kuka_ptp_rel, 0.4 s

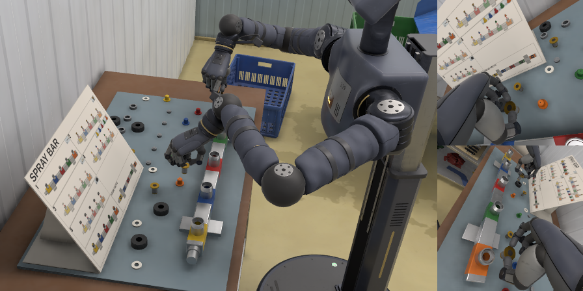R joints 16 66 -3 125 91 -80 -22, 405 -275 130, 0 0 -100, 50 87 0, 10, tips 18 28 107, 18 63 108, 6 44 64, -10 41 57, -22 41 51. L joints 81 31 -85 111 46 -86 80, 543 63 104, 1 0 -100, -100 0 -1, 11, tips 18 -28 107, 18 -63 108, 6 -44 63, -10 -41 57, -22 -41 51. Torso joints 689. Camera 665 1330 1063, -14 -81 -57, -99 13 5

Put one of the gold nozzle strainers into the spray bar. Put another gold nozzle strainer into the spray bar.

R: PTP_REL {A1 20.42, A2 -13.12, A3 -18.24, A4 2.37, A5 -6.93, A6 -7.20, A7 10.91}
R: GRIP(0.0)
R: SET_ring({ring_x -0.1, ring_y 1.0, ring_z -1.0})
R: SET_little({little_x -0.4, little_y 1.0, little_z -0.8})
L: PTP_REL {A1 1.78, A2 9.79, A3 3.07, A4 10.70, A5 4.17, A6 -2.66, A7 -0.82}
L: GRIP(0.0)
L: SET_ring({ring_x 0.4, ring_y -1.7, ring_z -0.8})
